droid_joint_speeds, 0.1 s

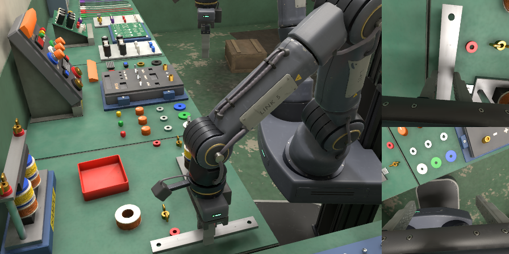R joints -26 9 7 98 -18 84 36, 360 -112 233, 0 0 -100, 0 -100 0, 110. L joints 21 14 -13 106 -18 51 -5, 361 434 44, -1 0 -100, 31 -95 0, 27. Torso joints 396. Base. Camera 378 906 604, 2 -84 -55, -100 -2 0

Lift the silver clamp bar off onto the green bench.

[0.00, 0.00, 0.00, 0.00, 0.00, 0.00, 0.00, 0.00, 0.36, 0.15, 0.35, 0.07, -0.16, -0.22, 0.13, 1.00, 0.000, 0.000, 0.000, 0.00]
